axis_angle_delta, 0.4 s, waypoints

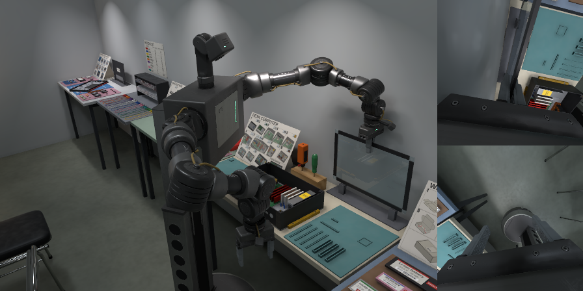R 371 -372 231, 0 0 -100, -74 -67 0, 90. L 648 375 307, 2 4 -100, -54 -84 -4, 4. Base. Camera 693 -1227 1054, -40 81 -42, 91 42 -7

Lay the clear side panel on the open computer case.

right position: -0.1 0.0 0.0
left position: -1.8 -2.7 14.9; rotation: 0.82 -0.58 0.02 5.8; gripper: 0.0
base: 0.0 0.0 0.0
